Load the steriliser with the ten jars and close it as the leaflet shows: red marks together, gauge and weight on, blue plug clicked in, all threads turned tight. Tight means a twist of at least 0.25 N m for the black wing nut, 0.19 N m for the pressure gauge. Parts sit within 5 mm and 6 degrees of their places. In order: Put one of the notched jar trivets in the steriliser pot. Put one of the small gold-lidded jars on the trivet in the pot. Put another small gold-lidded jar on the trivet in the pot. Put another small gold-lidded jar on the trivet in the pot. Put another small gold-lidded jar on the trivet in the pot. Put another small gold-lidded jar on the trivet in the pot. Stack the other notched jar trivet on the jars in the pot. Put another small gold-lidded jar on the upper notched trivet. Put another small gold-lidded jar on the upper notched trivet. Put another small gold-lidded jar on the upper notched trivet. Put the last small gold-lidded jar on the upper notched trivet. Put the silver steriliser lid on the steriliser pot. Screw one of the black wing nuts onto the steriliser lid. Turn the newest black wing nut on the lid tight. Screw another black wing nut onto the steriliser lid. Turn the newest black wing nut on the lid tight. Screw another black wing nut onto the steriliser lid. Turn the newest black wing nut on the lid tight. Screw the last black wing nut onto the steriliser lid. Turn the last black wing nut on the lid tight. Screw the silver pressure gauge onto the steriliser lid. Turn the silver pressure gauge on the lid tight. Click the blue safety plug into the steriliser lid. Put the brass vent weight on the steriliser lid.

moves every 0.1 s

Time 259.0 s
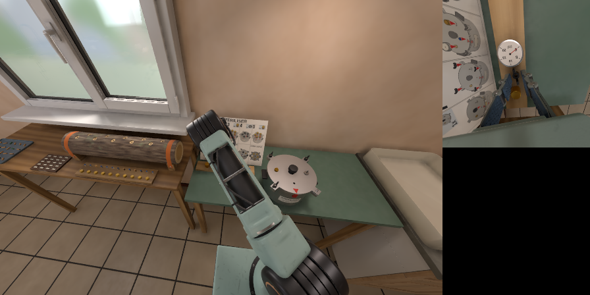C545 R484683395501600500507500400027e486560326

R500507500
hold
hold
hold
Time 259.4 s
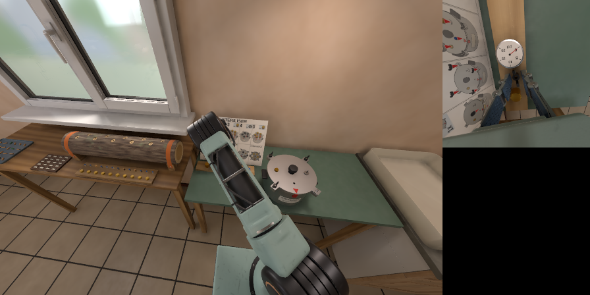C545 R484685396501600500507500400027e486561327

R500500500500499500481
hold
hold
hold
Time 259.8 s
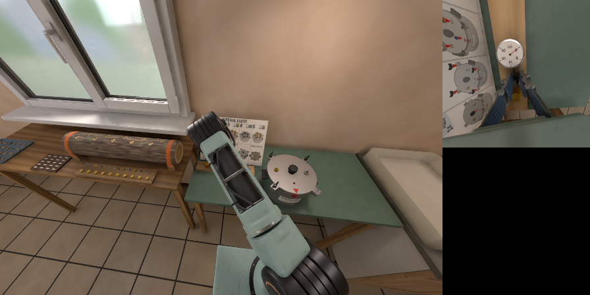C545 R484685396501600500508500400017e486561327

hold
hold
hold
hold
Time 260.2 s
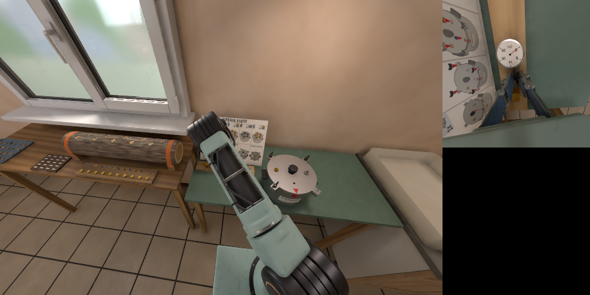C545 R484685396501600500508500400017e486561327

R500489500
R501477500
R505464498500497500500
R510456495500492500500
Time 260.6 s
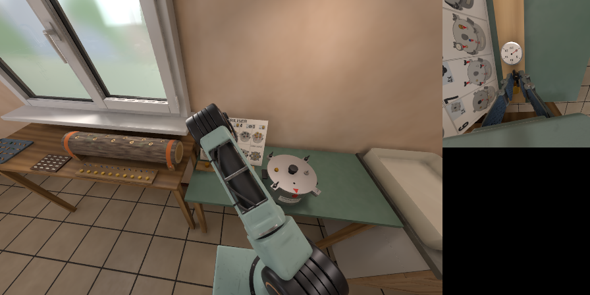C545 R486673395501600501511501401017e487554324

R519456491499486500500
R529461486499480500500
R537470483499474500500
R541477480499469500500
